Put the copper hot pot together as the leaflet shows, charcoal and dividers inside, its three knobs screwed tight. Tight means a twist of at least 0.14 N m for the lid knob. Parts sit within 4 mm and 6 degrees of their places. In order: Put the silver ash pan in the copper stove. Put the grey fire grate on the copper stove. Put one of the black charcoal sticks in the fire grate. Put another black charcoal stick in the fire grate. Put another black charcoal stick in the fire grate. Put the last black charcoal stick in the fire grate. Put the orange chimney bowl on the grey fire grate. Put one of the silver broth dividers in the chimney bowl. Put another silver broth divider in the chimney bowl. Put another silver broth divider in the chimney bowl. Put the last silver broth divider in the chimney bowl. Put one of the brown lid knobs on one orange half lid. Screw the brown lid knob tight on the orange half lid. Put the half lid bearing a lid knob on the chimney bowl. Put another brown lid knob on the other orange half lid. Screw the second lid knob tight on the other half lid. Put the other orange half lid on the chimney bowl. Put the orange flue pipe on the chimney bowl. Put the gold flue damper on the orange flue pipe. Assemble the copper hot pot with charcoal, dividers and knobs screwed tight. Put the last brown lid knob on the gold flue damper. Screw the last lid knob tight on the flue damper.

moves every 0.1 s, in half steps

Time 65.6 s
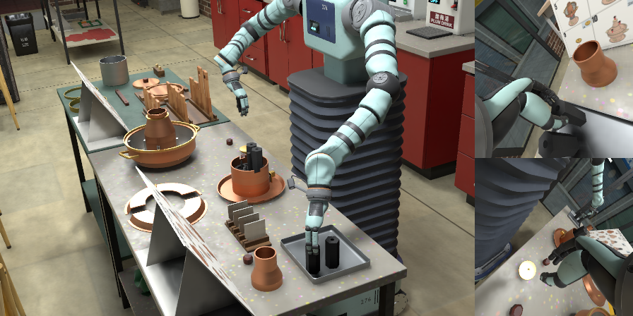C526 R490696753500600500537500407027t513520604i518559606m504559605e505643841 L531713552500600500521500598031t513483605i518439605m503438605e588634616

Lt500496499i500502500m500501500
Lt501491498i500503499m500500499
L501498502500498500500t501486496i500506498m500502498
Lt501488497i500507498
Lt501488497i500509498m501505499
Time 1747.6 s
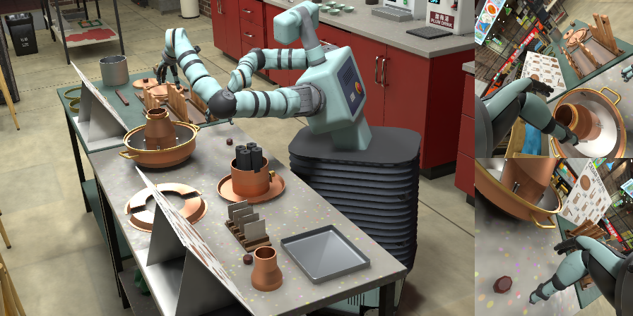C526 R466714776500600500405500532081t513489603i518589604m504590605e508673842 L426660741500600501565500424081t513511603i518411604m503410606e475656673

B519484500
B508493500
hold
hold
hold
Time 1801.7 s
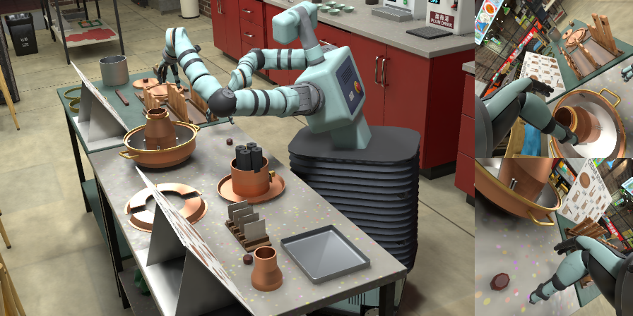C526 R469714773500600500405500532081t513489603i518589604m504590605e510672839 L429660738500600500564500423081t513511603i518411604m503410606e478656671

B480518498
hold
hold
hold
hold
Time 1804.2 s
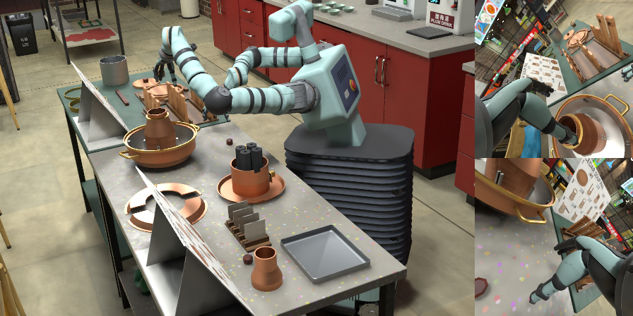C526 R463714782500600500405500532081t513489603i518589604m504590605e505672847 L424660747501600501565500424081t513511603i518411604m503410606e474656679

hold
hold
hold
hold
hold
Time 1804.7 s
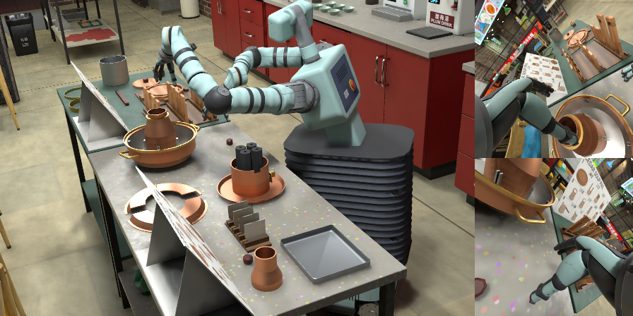C526 R463714782500600500405500532081t513489603i518589604m504590605e505672847 L424660747501600501565500424081t513511603i518411604m503410606e474656679

hold
hold
hold
hold
hold
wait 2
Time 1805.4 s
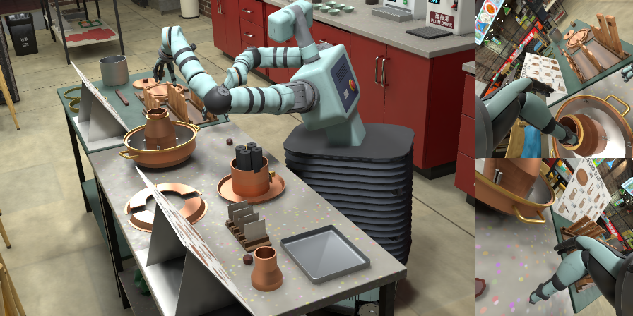C526 R463714782500600500405500532081t513489603i518589604m504590605e505672847 L424660747501600501565500424081t513511603i518411604m503410606e474656679

hold
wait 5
B494506500
B483515501
B474522501
B473523502
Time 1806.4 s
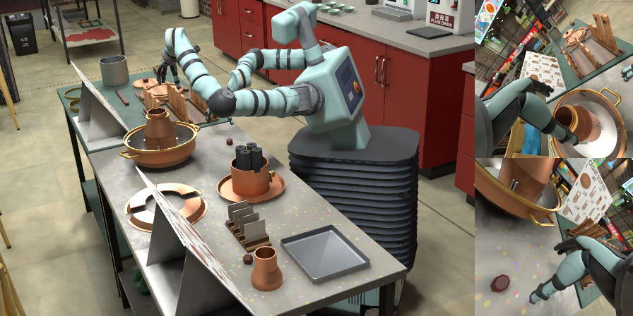C526 R467714775500600499405500532081t513489603i518589604m504590605e509672839 L428660740501600500565500424081t513511603i518411604m503410606e478656670

B480518502
hold
hold
hold
hold
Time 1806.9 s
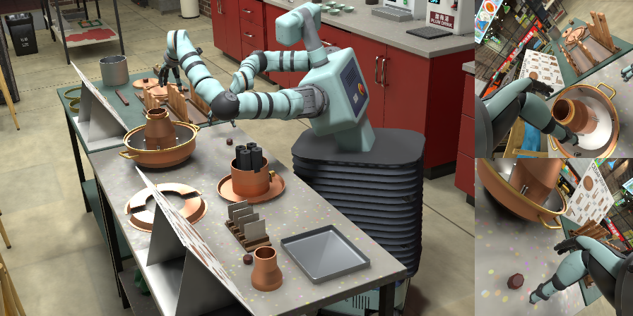C526 R469715769501600499405501532081t513489603i518589604m504590605e512673834 L430661734501600500565499424081t513511603i518411604m503410606e480656665

hold
hold
hold
hold
hold
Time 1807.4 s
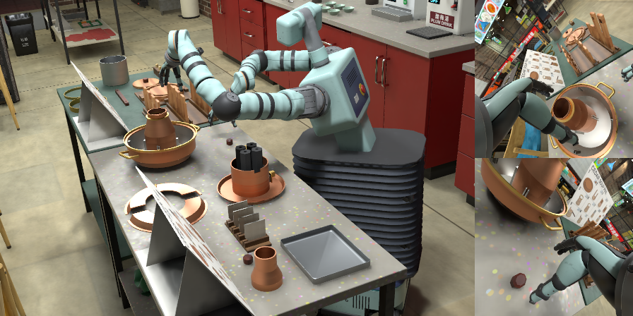C526 R470714768500600500405500532081t513489603i518589604m504590605e512672833 L431660733501600500565500424081t513511603i518411604m503410606e481656664

hold
hold
hold
hold
B501499500
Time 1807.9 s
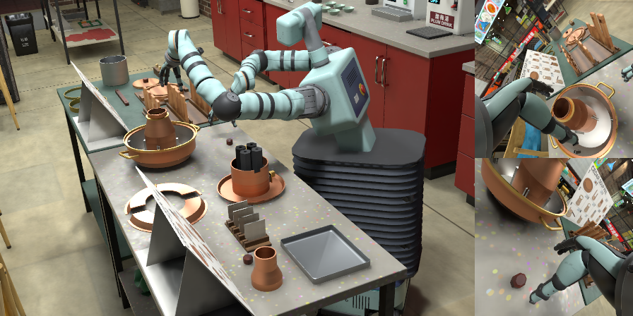C526 R470714768500600500405500532081t513489603i518589604m504590605e512672833 L431660732501600501565500424081t513511603i518411604m503410606e481656664

B509492500
B519482499
B526476499
B526477499
B518484500
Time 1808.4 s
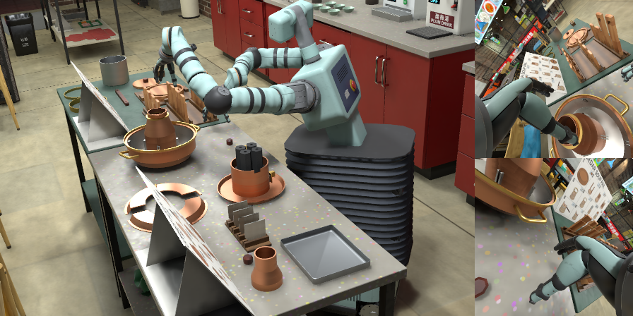C526 R463715783501600499405501532081t513489603i518589604m504590605e506672846 L423661749501600500565499424081t513511603i518411604m503410606e474656677

hold
hold
hold
hold
hold
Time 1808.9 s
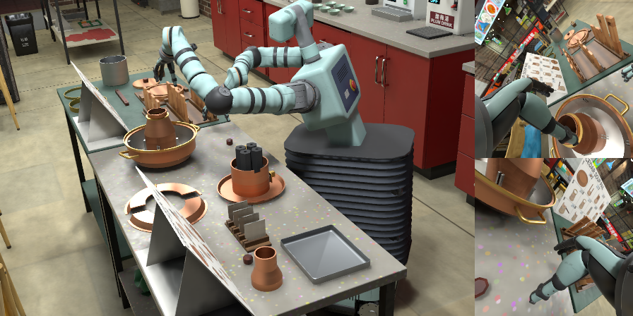C526 R463714782500600500405500532081t513489603i518589604m504590605e505672847 L424660747501600501565500424081t513511603i518411604m503410606e474656679

hold
hold
hold
R504496499
hold
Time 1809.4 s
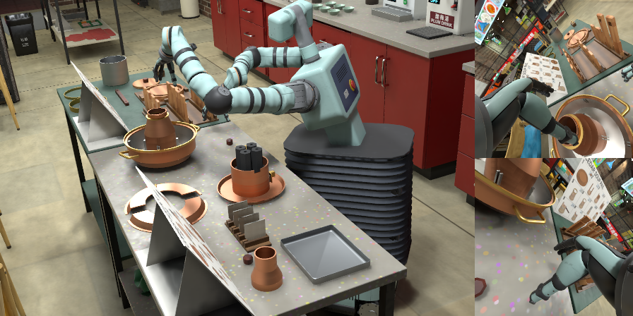C526 R463714782500600500405500532081t513489603i518589604m504590605e505672847 L424660747500600501565500424081t513511603i518411604m503410606e474656679

hold
hold
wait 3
R503496501
hold
hold
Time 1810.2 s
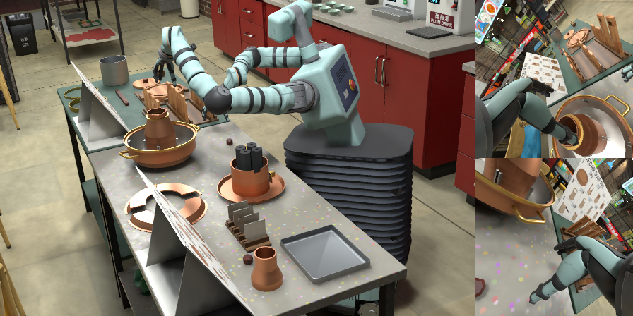C526 R463714782500600500405500532081t513489603i518589604m504590605e505672847 L424660747501600501565500424081t513511603i518411604m503410606e474656679

hold
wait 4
B496504499
B486514498
B477523497
B475526496
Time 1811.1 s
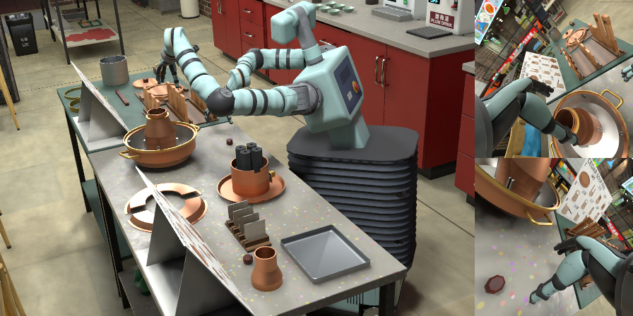C526 R466714777500600499405500532081t513489603i518589604m504590605e509672840 L427660742501600500564500424081t513511603i518411604m503410606e477656672

B479521497
B488511499
hold
hold
hold
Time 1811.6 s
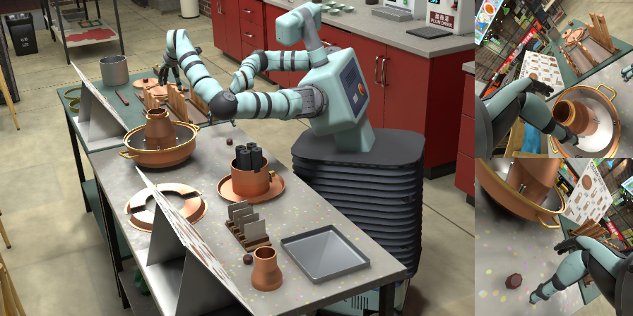C526 R469714770500600499406500533081t513489603i518589604m504590605e512672834 L430661735501600500564499423081t513511603i518411604m503410606e479656666

hold
hold
hold
hold
hold
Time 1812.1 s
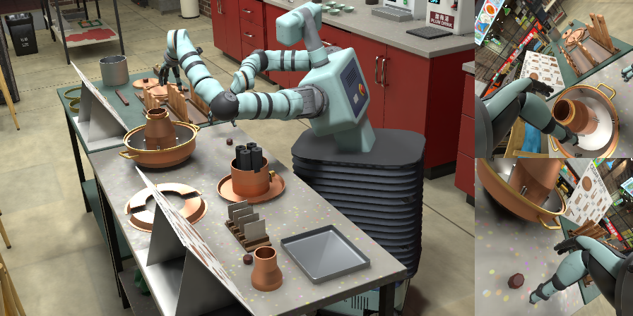C526 R470714769500600500406500533081t513489603i518589604m504590605e512672834 L430660734501600500564500423081t513511603i518411604m503410606e479656665

hold
hold
hold
hold
B501499500
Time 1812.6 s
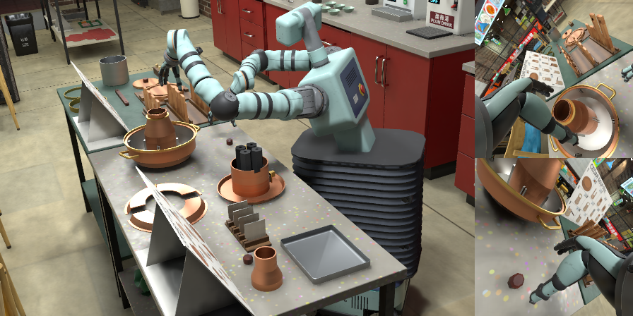C526 R470714769500600500406500533081t513489603i518589604m504590605e512672834 L430660734501600501564500423081t513511603i518411604m503410606e479656665

B507493501
B517484502
B524477502
B525476502
B518483501
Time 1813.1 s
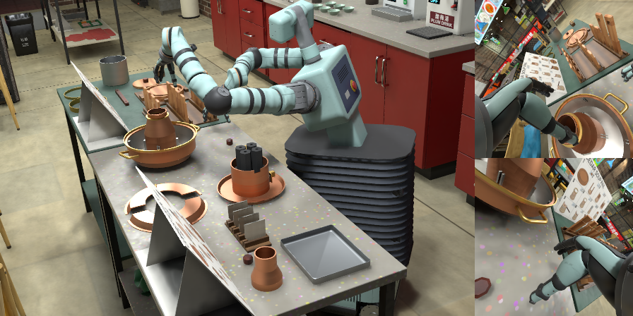C526 R463715783500600499405501532081t513489603i518589604m504590605e507672845 L424661748501600500565499424081t513511603i518411604m503410606e474656677

hold
hold
hold
hold
hold
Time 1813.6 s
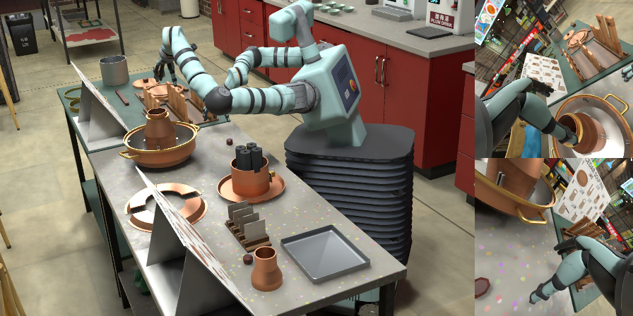C526 R464714782500600500405500532081t513489603i518589604m504590605e506672847 L424660746501600501565500424081t513511603i518411604m503410606e474656678

hold
hold
hold
hold
hold
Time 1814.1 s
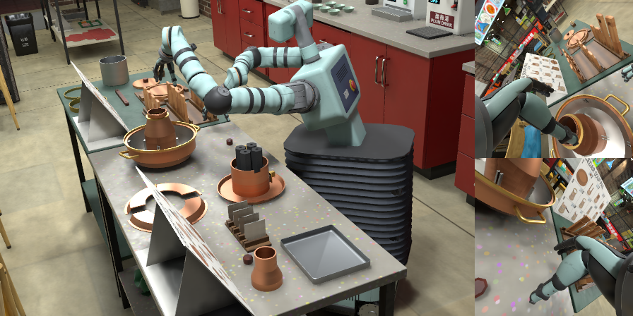C526 R464714782500600500405500532081t513489603i518589604m504590605e506672847 L424660747500600501565500424081t513511603i518411604m503410606e474656678

hold
hold
hold
hold
hold
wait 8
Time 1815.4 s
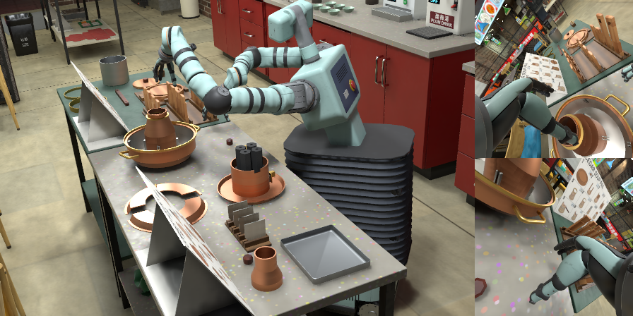C526 R463714782500600500405500532081t513489603i518589604m504590605e506672847 L424660747501600501565500424081t513511603i518411604m503410606e474656678

B498502500
B491509501
B481519502
B476524503
B478522502
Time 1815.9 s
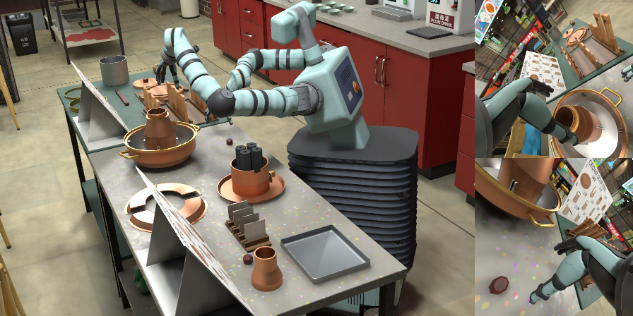C526 R467714772500600500405500532081t513489603i518589604m504590605e509672837 L428660737500600500565500424081t513511603i518411604m503410606e478656668

B487513501
hold
hold
hold
hold
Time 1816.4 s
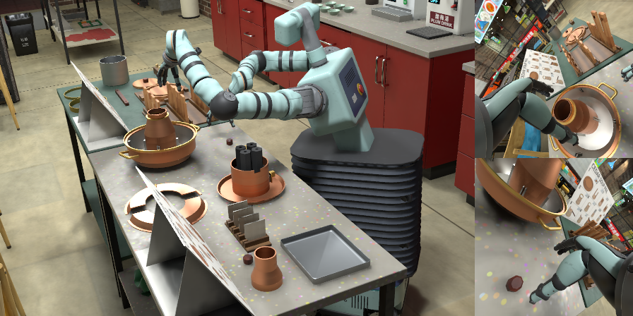C526 R468715769500600499405501532081t513489603i518589604m504590605e511672833 L429661734501600500565499424081t513511603i518411604m503410606e479656665

hold
hold
hold
hold
hold
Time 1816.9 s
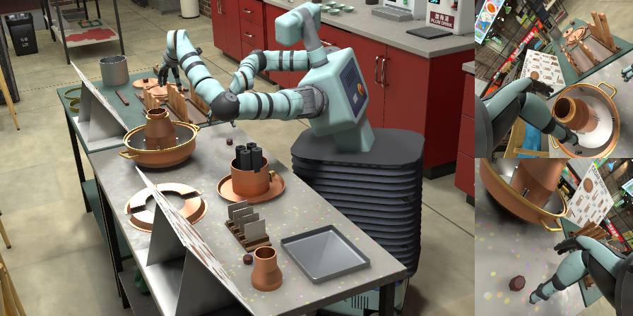C526 R469714768500600500405500532081t513489603i518589604m504590605e511672833 L430660732501600501565500424081t513511603i518411604m503410606e480656664

hold
hold
hold
B501499500
B506493499
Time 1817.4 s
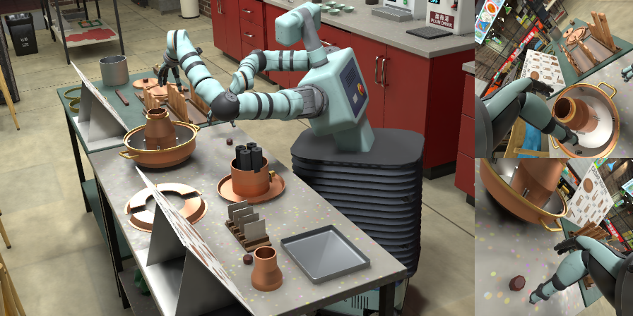C526 R469714768500600500405500532081t513489603i518589604m504590605e510672833 L430660732501600501565500424081t513511603i518411604m503410606e480656665

B516483498
B523476498
B524476498
B517482498
B507492499
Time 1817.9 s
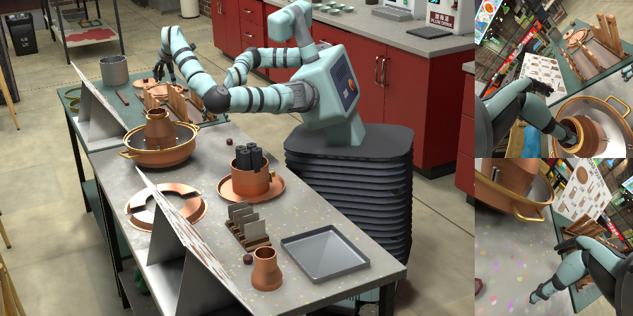C526 R463715785501600499405501532081t513489603i518589604m504590605e506672848 L423661750501600500564499424081t513511603i518411604m503410606e474656679

hold
hold
hold
hold
hold
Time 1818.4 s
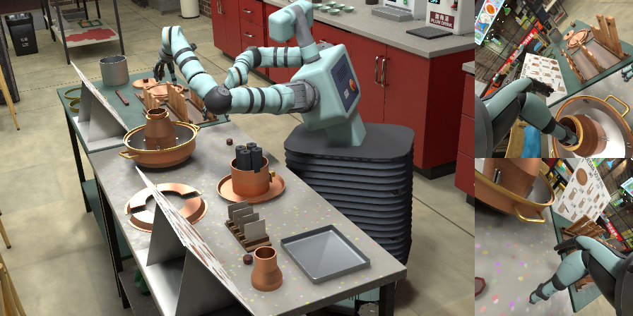C526 R464714783500600500405500532081t513489603i518589604m504590605e506672848 L424660747501600501564500424081t513511603i518411604m503410606e474656680

hold
hold
hold
hold
hold
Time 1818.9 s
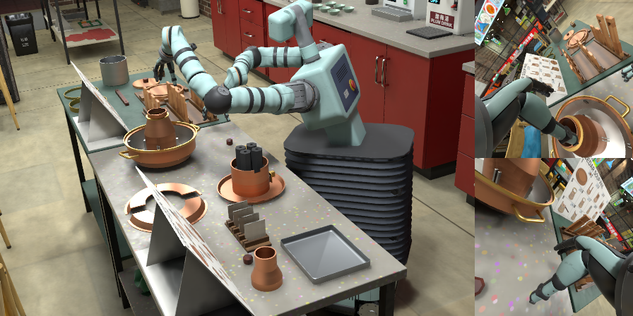C526 R464714783500600500405500532081t513489603i518589604m504590605e506672848 L424660748501600501564500424081t513511603i518411604m503410606e474656679

hold
hold
hold
hold
hold
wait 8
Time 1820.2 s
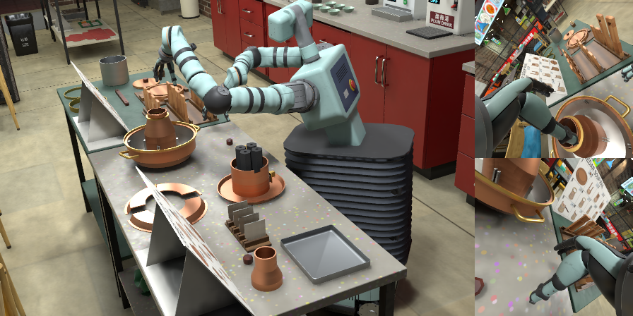C526 R463714783500600500405500532081t513489603i518589604m504590605e506672848 L424660748501600501564500424081t513511603i518411604m503410606e474656679

B494506500
B484516500
B476524500
B474525500
B480518500
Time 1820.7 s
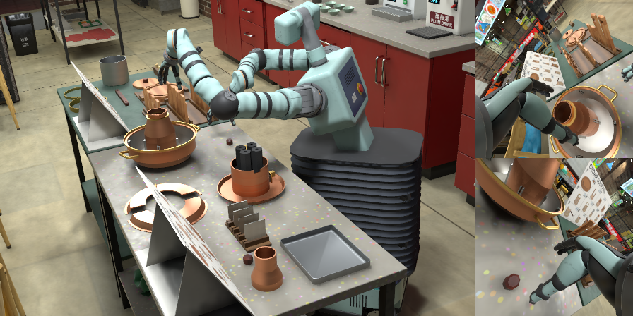C526 R470713768500600501405500532081t513489603i518589604m504590605e511671836 L430660733500600501564501424081t513511603i518411604m503410606e479656667

B491508500
hold
hold
hold
hold
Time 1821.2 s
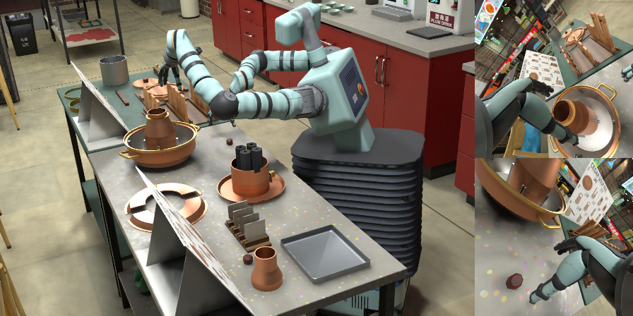C526 R469714769500600500405500532081t513489603i518589604m504590605e512672834 L430660734501600500564500424081t513511603i518411604m503410606e480656665

hold
hold
hold
hold
hold
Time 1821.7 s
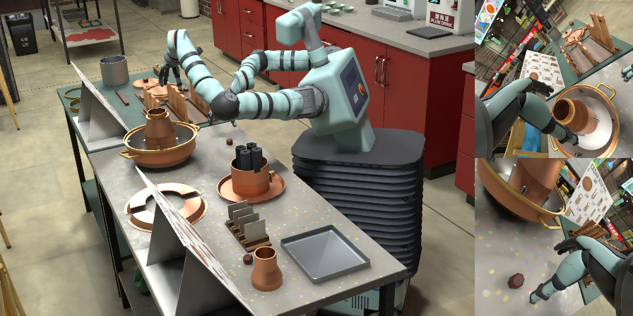C526 R470714769500600500405500532081t513489603i518589604m504590605e512672834 L430660734501600500564500424081t513511603i518411604m503410606e480656665

hold
hold
hold
B504496500
B512487500
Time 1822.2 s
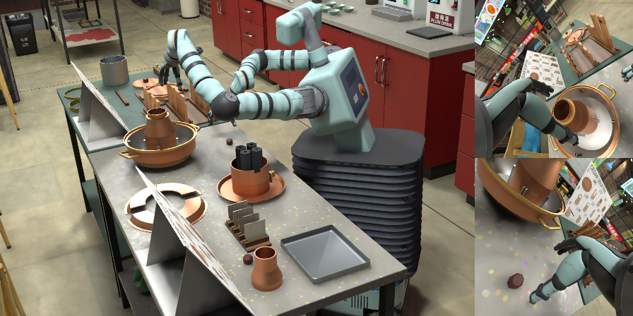C526 R469714770500600500405500532081t513489603i518589604m504590605e512672834 L430660734500600501564501424081t513511603i518411604m503410606e479656666

B521477501
B525473501
B521478501
B511488500
hold
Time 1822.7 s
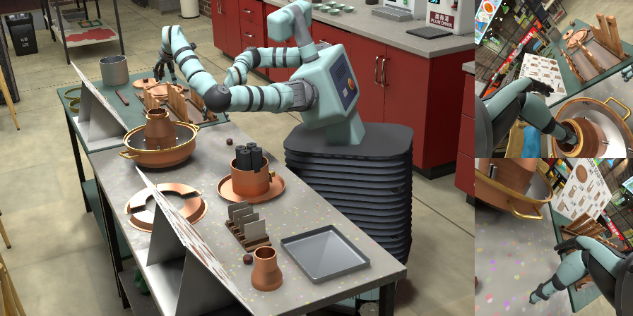C526 R464714785500600499405501532081t513489603i518589604m504590605e506672848 L424661750501600500565499424081t513511603i518411604m503410606e475656680

hold
hold
L497502509
hold
hold
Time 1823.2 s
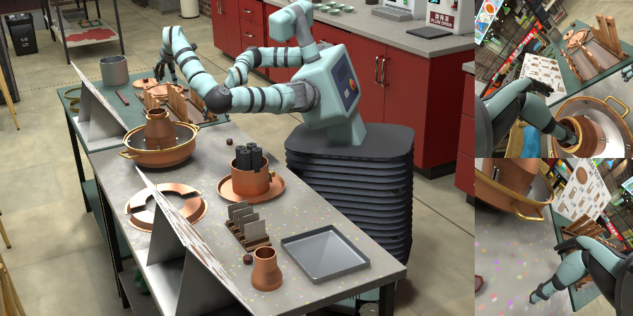C526 R464714784500600500405500532081t513489603i518589604m504590605e506672848 L425660749501600500565500424081t513511603i518411604m503410606e474656680

hold
hold
hold
hold
hold
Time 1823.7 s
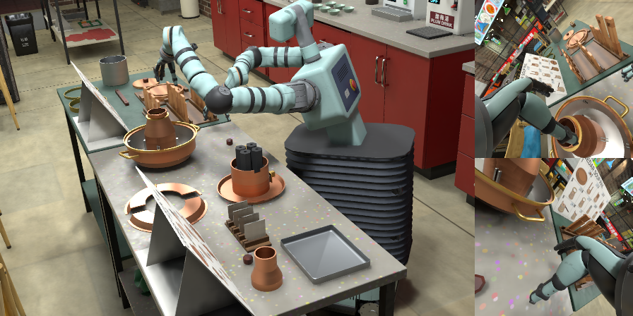C526 R464714783500600500405500532081t513489603i518589604m504590605e506672848 L425660748501600501565500424081t513511603i518411604m503410606e475656680

hold
hold
hold
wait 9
B496504500
B486514500
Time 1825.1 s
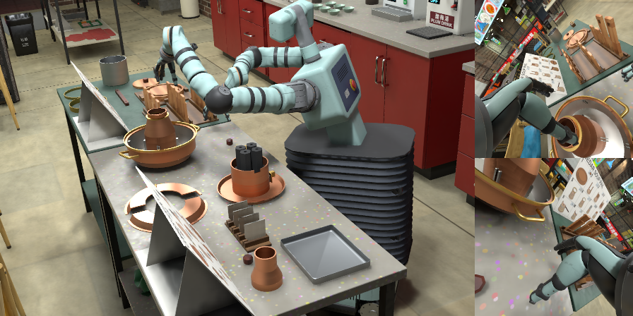C526 R464714783500600500405500532081t513489603i518589604m504590605e507672847 L425660748501600500565500424081t513511603i518411604m503410606e475656679

B477523500
B474526500
B479522500
B490511500
hold
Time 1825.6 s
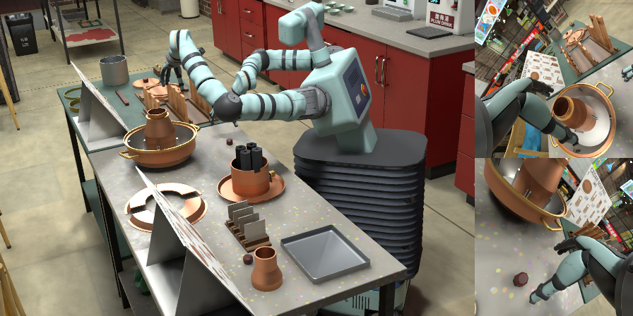C526 R471713766500600501405499532081t513489603i518589604m504590605e512672833 L432659731500600502565501424081t513511603i518411604m503410606e480656665

hold
hold
hold
hold
hold
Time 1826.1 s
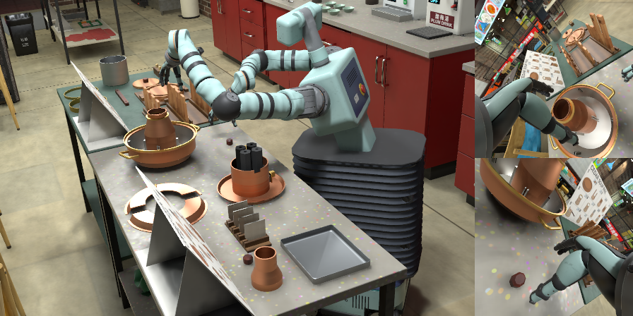C526 R470714768500600500405500532081t513489603i518589604m504590605e512672833 L431660733500600501565500424081t513511603i518411604m503410606e481656665

hold
hold
hold
hold
hold
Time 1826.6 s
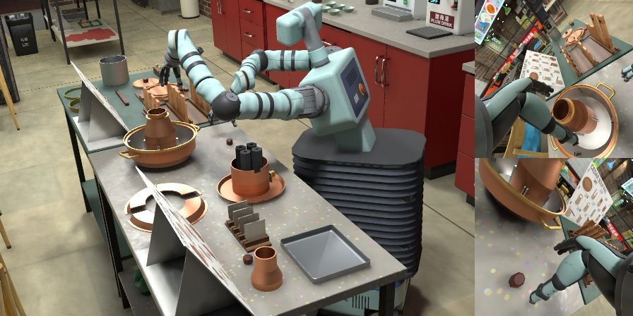C526 R470714769500600500405500532081t513489603i518589604m504590605e512672833 L431660733501600501565500424081t513511603i518411604m503410606e480656665

hold
hold
B503497500
B512488500
B521478500
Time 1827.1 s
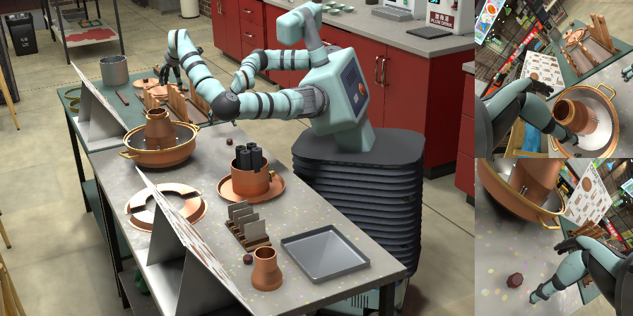C526 R469713770500600501405500532081t513489603i518589604m504590605e511672837 L430660735500600501565501424081t513511603i518411604m503410606e479656668

B524474500
B521478499
B512489499
hold
hold
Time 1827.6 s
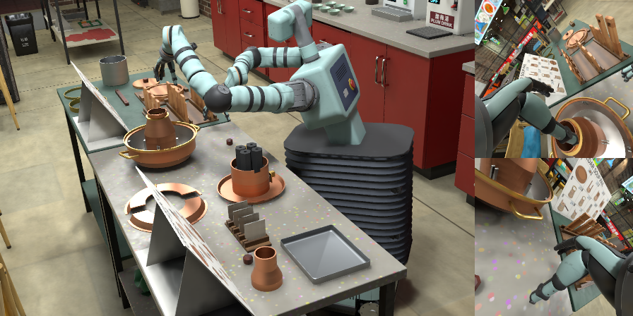C526 R464714785500600499405501532081t513489603i518589604m504590605e507672848 L424660750501600500564499424081t513511603i518411604m503410606e475656679

R504496495
hold
hold
hold
hold
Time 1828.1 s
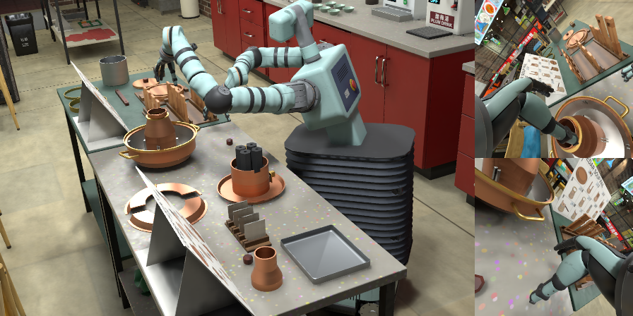C526 R464714783500600500405500532081t513489603i518589604m504590605e507672848 L425660748501600500564500424081t513511603i518411604m503410606e475656679

hold
hold
R502498503
hold
hold
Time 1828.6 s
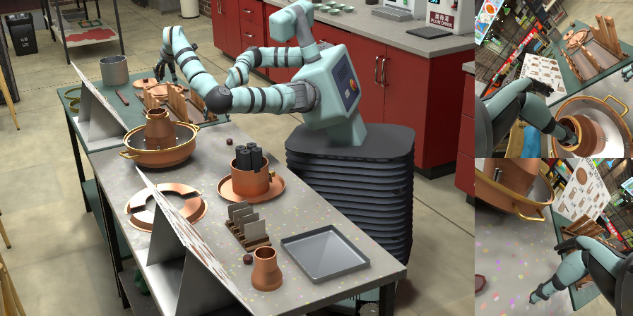C526 R464714783500600500405500532081t513489603i518589604m504590605e507672848 L425660748501600500564500424081t513511603i518411604m503410606e475656679

hold
hold
hold
hold
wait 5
B497504500
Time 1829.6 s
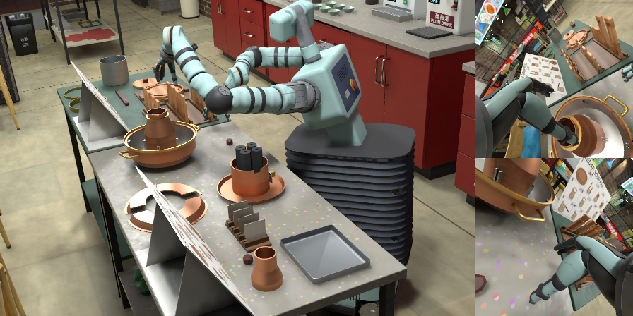C526 R464714783500600500405500532081t513489603i518589604m504590605e507672848 L425660748501600501564500424081t513511603i518411604m503410606e475656679

B488513500
B479522501
B477525501
B481521501
B490511501
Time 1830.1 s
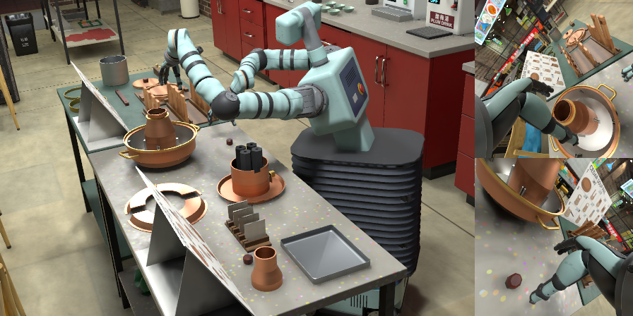C526 R470713768500600501405499532081t513489603i518589604m504590605e511672834 L431660732500600501565501424081t513511603i518411604m503410606e480656666

hold
hold
L502496506
hold
hold
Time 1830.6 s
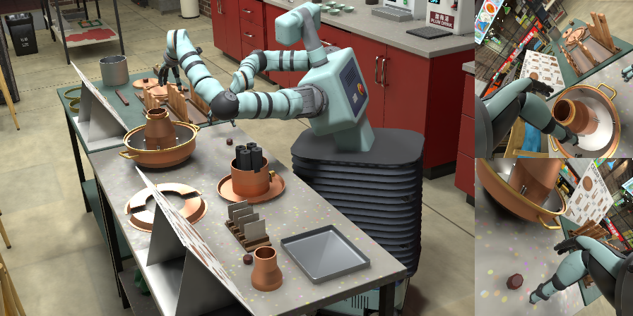C526 R469714769500600500405500532081t513489603i518589604m504590605e511672834 L430660734501600500565500424081t513511603i518411604m503410606e480656665

hold
hold
hold
hold
hold
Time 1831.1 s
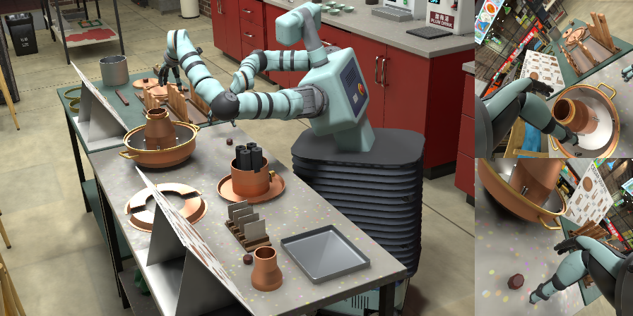C526 R469714769500600500405500532081t513489603i518589604m504590605e511672834 L430660734501600500565500424081t513511603i518411604m503410606e480656665

hold
hold
B502498500
B510491500
B521482500
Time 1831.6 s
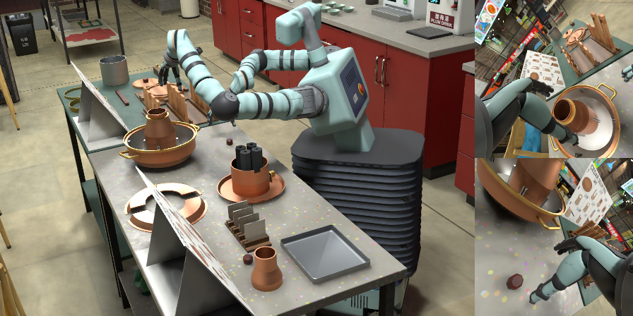C526 R469714770500600500405500532081t513489603i518589604m504590605e510672836 L430660734500600501565501424081t513511603i518411604m503410606e479656668

B526478500
B523480500
B513488500
hold
hold
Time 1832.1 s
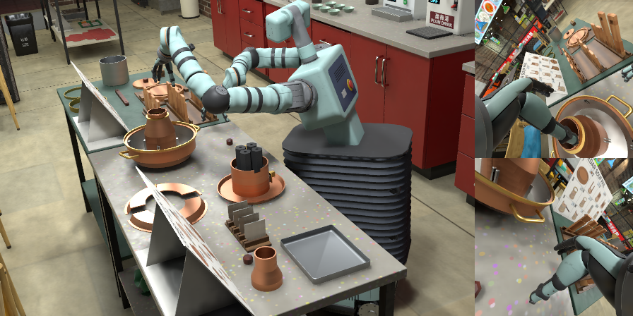C526 R463714783500600499405500532081t513489603i518589604m504590605e505672847 L423660748501600500565500424081t513511603i518411604m503410606e474656678

hold
hold
hold
hold
hold
